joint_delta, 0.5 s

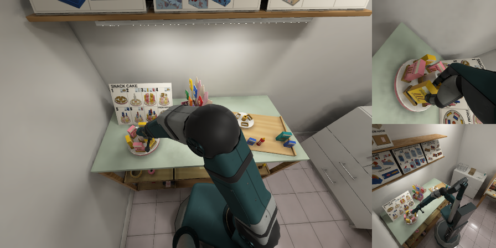R joints -66 32 108 1 -21, 293 534 125, 22 -4 -97, 12 99 -1, 8, tips 15 31 124, 16 63 125, 7 44 65. Torso joints 671. Base. Head 19 54. Camera 10 197 774, 56 19 -80, 33 -95 0

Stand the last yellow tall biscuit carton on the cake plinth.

R500513496494494492t501507498i501493498m500500500 B500500500
